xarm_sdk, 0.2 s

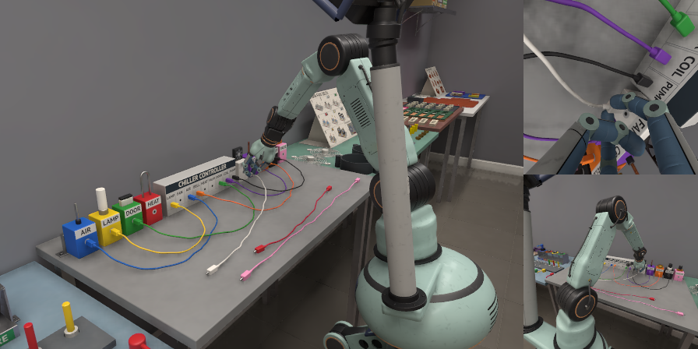R 542 -158 869, 49 -2 -87, 87 -5 49, 19, tips 0 29 102, 11 1 143, -12 2 144. Base. Camera -253 933 1354, 53 -77 -34, -82 -57 1
arm.set_servo_cartesian([541.9, -157.8, 869.0, 150.7, -0.6, 87.1])
arm.set_gripper_position(112)
arm.move_thumb(0.0, 28.7, 101.8)
arm.move_index(11.1, 1.3, 143.4)
arm.move_middle(-12.1, 2.0, 143.7)
base.move(0.0, 0.0, 0.0)

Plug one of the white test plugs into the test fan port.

arm.set_servo_cartesian([543.7, -157.5, 866.7, 150.5, -0.6, 87.1])
arm.set_gripper_position(91)
arm.move_thumb(0.0, 28.6, 101.9)
arm.move_index(-9.3, 0.0, 132.5)
arm.move_middle(8.7, -0.1, 132.8)
base.move(-0.1, 0.0, 0.0)
